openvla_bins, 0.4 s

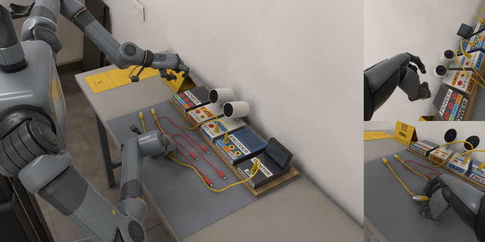R -94 117 1282, -34 53 78, 70 -40 58, 0, tips 16 34 105, 25 57 109, 6 45 63, -13 42 57. L -6 -171 1316, 50 44 75, -87 28 41, 13, tips 17 -26 108, 26 -66 109, 6 -44 75, -13 -40 67. Base. Camera 927, 1 -76 -65

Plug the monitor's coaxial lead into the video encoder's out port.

129 106 109 128 128 128 0 128 130 128 128 127 128 128 128 128 128 129 127 128 128 128 128 128 128 34 128 128 128 128 128 128 128 128 128 128 128 128 128 128 128
